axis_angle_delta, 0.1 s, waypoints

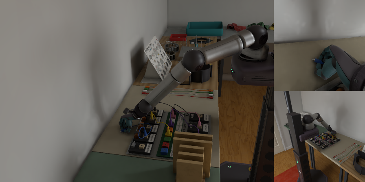R 720 204 -4, 22 26 -94, 77 -63 1, 5, tips 18 30 106, 19 57 108, 6 43 74, -10 40 66, -22 39 60. Base. Camera 279 1360 885, 25 -85 -46, -97 -25 -6

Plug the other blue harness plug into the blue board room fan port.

position: -0.1 0.0 -0.1; rotation: 0.04 0.32 0.95 0.9; gripper: 0.0; thumb: 0.1 0.9 -0.3; index: 0.1 -0.4 -0.3; middle: 0.0 0.0 -0.4; ring: 0.0 0.0 -0.4; little: 0.1 0.0 -0.3
base: -0.1 0.0 0.0
